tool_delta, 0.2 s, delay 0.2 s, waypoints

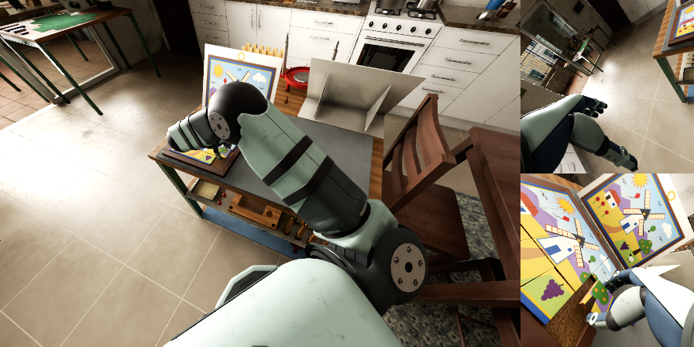R -142 513 461, 9 100 -3, 38 0 93, 45, tips 13 11 105, 20 69 105, 5 69 105, -9 36 47. L -526 315 84, 0 100 0, 63 0 -78, 81, tips 13 10 103, 18 -89 104, 3 -89 105, -11 -90 102. Base. Head -30 55. Camera 575, 0 82 57, 100 0 0

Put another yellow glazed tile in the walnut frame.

R507499505500500502486t501512498i500495499m500493499r500500500 L501501499 B500500500 E498500
